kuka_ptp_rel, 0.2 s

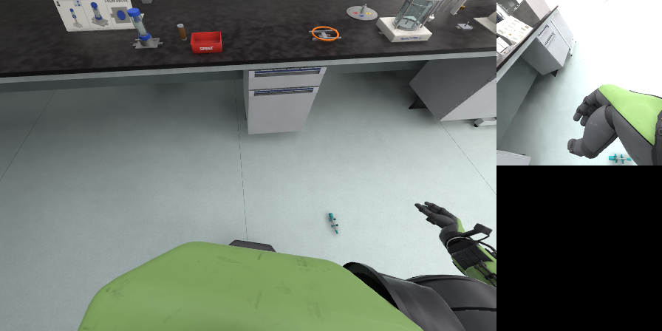R joints -30 60 70 4 159, 392 -593 741, 79 39 -48, 23 -91 -35, 31, tips 15 24 124, 24 70 125, 6 70 125, -10 40 66. Torso joints 658. Base. Camera 115 8 1395, 48 6 -87, 13 -99 0

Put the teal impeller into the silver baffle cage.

PTP_REL {A1 -0.87, A2 1.18, A3 0.51, A4 0.07, A5 1.30}
GRIP(31.2)
SET_torso({t1 -20.1})
